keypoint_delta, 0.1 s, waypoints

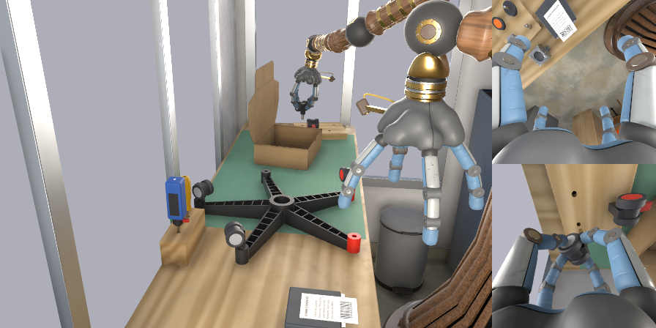R 257 581 2107, -18 98 0, -81 -15 -57, 46, tips 0 -30 176, 33 -3 178, 1 36 177, -27 -2 176. L 275 364 698, 0 100 0, 5 0 100, 195, tips 0 110 179, 110 0 179, 0 -110 179, -110 0 179. Base. Camera 1491, -1 39 92, 100 2 0

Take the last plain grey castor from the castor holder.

R496464472488498491511502509t500519490i466505481m499466482r527503484 L500500499500500500500501500 B500499500
